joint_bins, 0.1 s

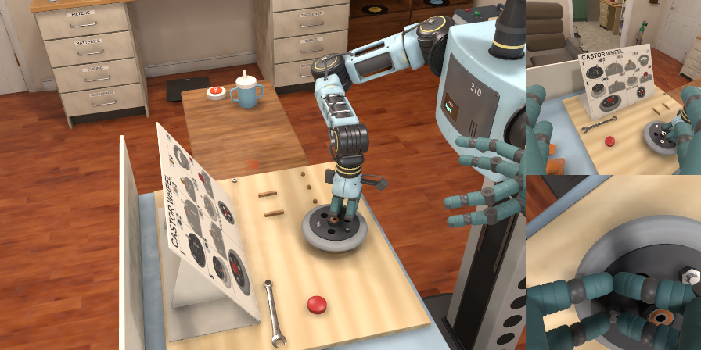R joints 66 25 -85 112 68 -93 27, 362 -26 56, 0 0 -100, 53 85 -1, 0, tips 19 -7 108, 19 7 108, -19 10 108, -19 -10 108. L joints -4 48 72 134 -68 91 -90, 334 346 445, 78 -56 -28, -55 -83 11, 112, tips 19 66 131, 19 -66 131, -19 -66 131, -19 66 131. Torso joints 740. Base. Camera 721 883 942, -14 -78 -62, -98 21 -4

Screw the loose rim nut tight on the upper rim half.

126 129 130 129 127 129 136 0 128 128 128 128 128 128 128 128 128 128 128 128 128 128 128 128 128 128 128 255 128 128 128 128 128 128 128 128 128 128 128 128 128 128 128 128
